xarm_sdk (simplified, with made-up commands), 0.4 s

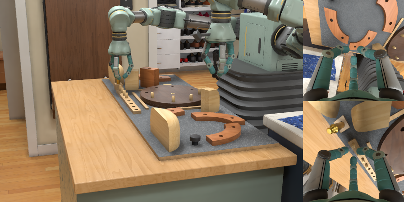R 639 -135 89, 0 0 -100, -50 87 0, 22, tips 0 -23 146, 15 9 146, -15 9 146. L 423 364 200, 0 0 -100, 71 -71 0, 24, tips 0 20 147, 17 -10 147, -17 -9 147. Base. Camera 974 1565 479, -26 -93 -28, -96 27 0
right.set_servo_cartesian([638.6, -135.5, 88.7, -179.9, 0.1, -150.2])
right.set_gripper_position(133)
right.move_thumb(0.0, -22.7, 146.1)
right.move_index(14.9, 8.8, 145.5)
right.move_middle(-15.1, 8.7, 145.5)
left.set_servo_cartesian([422.6, 364.1, 200.5, 179.9, 0.2, 45.1])
left.set_gripper_position(141)
left.move_thumb(0.0, 19.7, 147.0)
left.move_index(17.4, -10.2, 146.9)
left.move_middle(-17.1, -9.5, 146.9)
base.move(0.0, 0.0, 0.0)

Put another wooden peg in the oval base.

right.set_servo_cartesian([639.3, -134.1, 69.9, -179.6, 0.2, -150.1])
right.set_gripper_position(104)
right.move_thumb(0.0, -19.2, 146.2)
right.move_index(14.2, 8.3, 145.5)
right.move_middle(-14.4, 8.3, 145.5)
left.set_servo_cartesian([422.7, 364.2, 200.8, 179.9, 0.3, 45.0])
left.set_gripper_position(142)
left.move_thumb(0.0, 19.8, 147.0)
left.move_index(17.2, -10.1, 147.0)
left.move_middle(-17.2, -9.6, 146.9)
base.move(0.1, 0.0, 0.0)
